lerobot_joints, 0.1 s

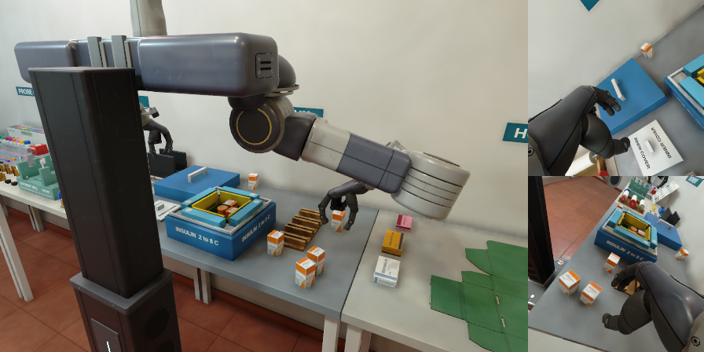R joints 81 73 -100 89 113 -83 -76, 343 -303 153, -23 3 -97, 8 100 1, 49, tips 15 15 124, 24 79 125, 7 79 125, -10 40 66, -22 39 60. L joints 53 27 -8 119 32 -113 -24, 383 389 252, 0 0 -100, -100 0 0, 48, tips 15 -15 124, 23 -78 125, 6 -78 125, -10 -40 66, -21 -39 60. Torso joints 707. Base. Camera -421 -478 589, 82 44 -36, 47 -88 0
{"right_j1.pos": 80.9, "right_j2.pos": 73.4, "right_j3.pos": -99.9, "right_j4.pos": 89.0, "right_j5.pos": 113.3, "right_j6.pos": -83.2, "right_j7.pos": -76.0, "right_grip.pos": 51, "right_thumb_x.pos": 14.5, "right_thumb_y.pos": 15.2, "right_thumb_z.pos": 124.1, "right_index_x.pos": 23.8, "right_index_y.pos": 78.8, "right_index_z.pos": 125.1, "right_middle_x.pos": 6.6, "right_middle_y.pos": 79.1, "right_middle_z.pos": 125.4, "right_ring_x.pos": -9.7, "right_ring_y.pos": 40.3, "right_ring_z.pos": 66.0, "right_little_x.pos": -21.7, "right_little_y.pos": 39.0, "right_little_z.pos": 59.8, "left_j1.pos": 53.1, "left_j2.pos": 26.9, "left_j3.pos": -8.0, "left_j4.pos": 118.9, "left_j5.pos": 31.9, "left_j6.pos": -113.4, "left_j7.pos": -23.6, "left_grip.pos": 50, "left_thumb_x.pos": 15.3, "left_thumb_y.pos": -15.0, "left_thumb_z.pos": 124.1, "left_index_x.pos": 23.5, "left_index_y.pos": -78.3, "left_index_z.pos": 125.5, "left_middle_x.pos": 6.2, "left_middle_y.pos": -78.0, "left_middle_z.pos": 125.3, "left_ring_x.pos": -9.9, "left_ring_y.pos": -39.9, "left_ring_z.pos": 66.2, "left_little_x.pos": -21.2, "left_little_y.pos": -38.9, "left_little_z.pos": 59.5, "t1.pos": 707.5, "forward.pos": 0.0, "left.pos": 0.0, "turn_left.pos": 0.0}

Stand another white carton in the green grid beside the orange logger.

{"right_j1.pos": 82.5, "right_j2.pos": 74.3, "right_j3.pos": -99.8, "right_j4.pos": 84.7, "right_j5.pos": 113.7, "right_j6.pos": -86.7, "right_j7.pos": -80.4, "right_grip.pos": 51, "right_thumb_x.pos": 14.7, "right_thumb_y.pos": 15.8, "right_thumb_z.pos": 124.1, "right_index_x.pos": 23.8, "right_index_y.pos": 79.0, "right_index_z.pos": 125.1, "right_middle_x.pos": 6.5, "right_middle_y.pos": 79.2, "right_middle_z.pos": 125.4, "right_ring_x.pos": -9.8, "right_ring_y.pos": 40.2, "right_ring_z.pos": 66.1, "right_little_x.pos": -21.5, "right_little_y.pos": 39.0, "right_little_z.pos": 59.9, "left_j1.pos": 53.1, "left_j2.pos": 26.9, "left_j3.pos": -8.0, "left_j4.pos": 118.8, "left_j5.pos": 31.9, "left_j6.pos": -113.4, "left_j7.pos": -23.6, "left_grip.pos": 50, "left_thumb_x.pos": 15.2, "left_thumb_y.pos": -14.4, "left_thumb_z.pos": 124.3, "left_index_x.pos": 23.4, "left_index_y.pos": -78.5, "left_index_z.pos": 125.5, "left_middle_x.pos": 7.0, "left_middle_y.pos": -78.3, "left_middle_z.pos": 125.4, "left_ring_x.pos": -9.9, "left_ring_y.pos": -39.9, "left_ring_z.pos": 66.7, "left_little_x.pos": -20.5, "left_little_y.pos": -38.9, "left_little_z.pos": 59.5, "t1.pos": 707.5, "forward.pos": 0.0, "left.pos": 0.1, "turn_left.pos": 0.0}
